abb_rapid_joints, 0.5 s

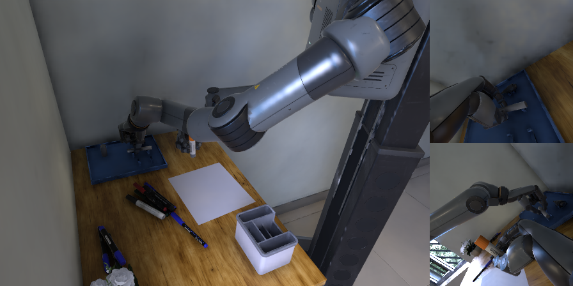R joints -6 12 -14 92 97 -55 -5, 437 6 92, -27 96 -10, 96 27 -5, 12, tips 17 31 123, 25 59 125, 6 60 124, -14 43 56. L joints 47 18 -69 64 37 -36 19, 636 -32 34, 6 5 -100, -72 69 -1, 0, tips 16 -36 124, 24 -58 125, 6 -44 66, -13 -40 58. Torso joints 724. Base. Camera 306 766 625, 6 -83 -56, -99 -11 5
T_ROB_R: MoveAbsJ [-6.0,11.5,-14.5,91.7,97.0,-55.3,-5.1], vmax, fine, tool0;
T_ROB_R: g_MoveTo 12.3;
T_ROB_R: Set_thumb [16.9,30.9,123.3];
T_ROB_R: Set_index [24.6,59.3,125.3];
T_ROB_R: Set_middle [5.6,60.1,124.4];
T_ROB_R: Set_ring [-13.6,43.0,56.3];
T_ROB_L: MoveAbsJ [47.0,18.4,-68.7,64.1,36.7,-36.4,19.4], vmax, fine, tool0;
T_ROB_L: g_MoveTo 0.0;
T_ROB_L: Set_thumb [15.5,-36.0,123.7];
T_ROB_L: Set_index [24.4,-57.5,124.7];
T_ROB_L: Set_middle [5.6,-43.9,66.2];
T_ROB_L: Set_ring [-13.3,-40.4,58.1];
Set_torso [723.6];
Set_base [0.0,0.0,0.0];

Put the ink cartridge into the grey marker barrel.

T_ROB_R: MoveAbsJ [-6.0,11.5,-14.5,91.6,97.0,-55.4,-5.2], vmax, fine, tool0;
T_ROB_R: g_MoveTo 0.0;
T_ROB_R: Set_thumb [19.1,47.1,118.3];
T_ROB_R: Set_index [23.7,49.1,122.0];
T_ROB_R: Set_middle [5.6,53.8,121.7];
T_ROB_R: Set_ring [-13.5,43.0,56.2];
T_ROB_L: MoveAbsJ [39.0,28.9,-68.8,92.8,2.3,-52.9,36.0], vmax, fine, tool0;
T_ROB_L: Set_thumb [19.2,-48.2,119.7];
T_ROB_L: Set_index [23.5,-47.8,121.3];
T_ROB_L: Set_middle [5.6,-44.9,63.6];
T_ROB_L: Set_ring [-13.4,-42.4,56.4];
Set_base [0.2,0.0,0.0];
